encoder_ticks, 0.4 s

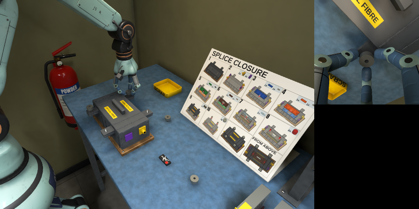R joints -8 16 107 -1 48 -98, 439 65 114, 0 1 -100, -30 96 1, 30, tips 0 -23 147, 20 11 147, -20 12 146. Torso joints 259. Base. Camera 121 -600 581, 46 66 -60, 81 -59 -2
1955,2232,3266,2035,2598,928,30,0,-23,147,20,11,147,-20,12,146,259,0,0,2048

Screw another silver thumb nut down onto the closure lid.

1954,2232,3265,2031,2599,347,31,0,-23,146,19,11,146,-20,12,146,259,0,0,2048
